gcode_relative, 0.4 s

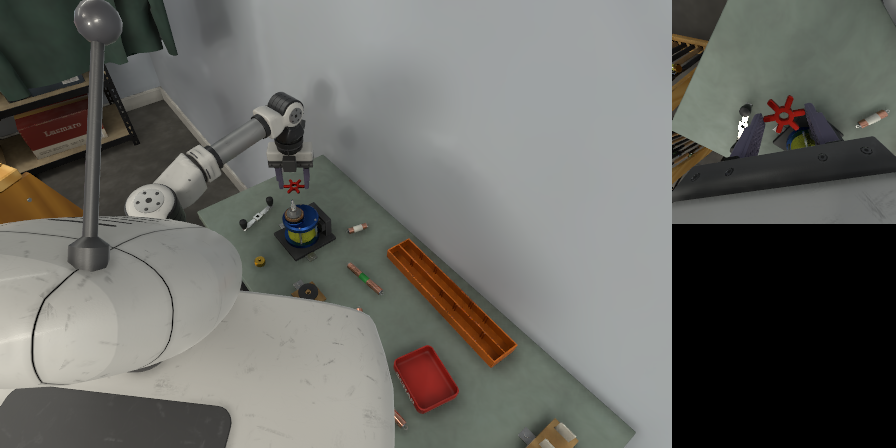R 825 25 88, 0 0 -100, 10 -99 0, 57. Camera 28 -186 826, 67 8 -74, 11 -99 -1

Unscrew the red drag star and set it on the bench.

G91 G1 X30.0 Y6.1 Z-52.0 A-0.1 B-0.4 C-13.8 S43.6
